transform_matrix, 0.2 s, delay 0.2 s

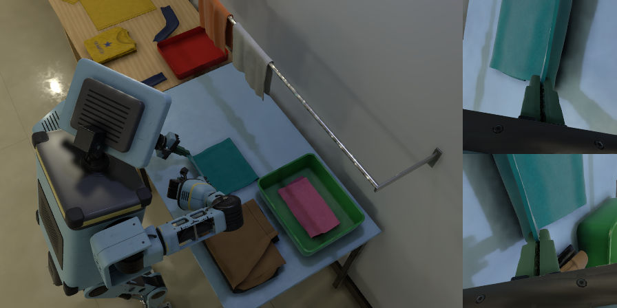R 439 -5 65, 71 0 -71, 71 1 71, 3. L 428 212 67, 66 -35 -66, -71 0 -71, 3. Base. Camera 51 -832 1730, 27 47 -84, 86 -51 -1
right matrix: -0.007 0.706 0.708 0.439 1.000 0.007 0.003 -0.005 -0.002 0.708 -0.706 0.065; gripper: 0.003
left matrix: -0.250 -0.705 0.663 0.428 -0.937 0.004 -0.349 0.212 0.244 -0.709 -0.662 0.067; gripper: 0.003
base: 0.000 0.000 0.000

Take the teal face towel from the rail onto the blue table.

right matrix: -0.007 0.704 0.710 0.421 1.000 0.007 0.004 -0.005 -0.002 0.710 -0.704 0.033; gripper: 0.001
left matrix: -0.249 -0.710 0.659 0.408 -0.939 0.008 -0.345 0.212 0.239 -0.705 -0.668 0.033; gripper: 0.000
